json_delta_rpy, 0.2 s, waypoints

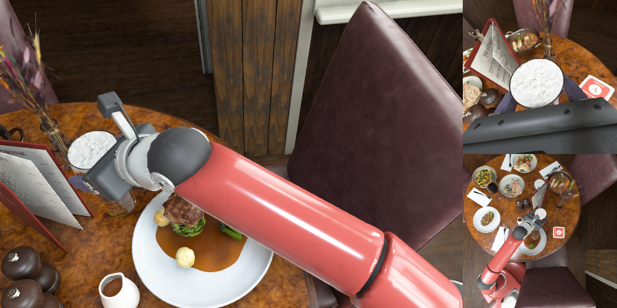R 175 -697 169, 13 -82 -56, -99 -16 0, 77. Camera 304 -291 639, -46 -41 -79, -64 77 -4

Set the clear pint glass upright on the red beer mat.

{"arm": {"position": {"x": -39.8, "y": -12.6, "z": 1.2}, "rotation": {"roll": 0.1, "pitch": 0.0, "yaw": -3.0}, "grip": 0.61}}
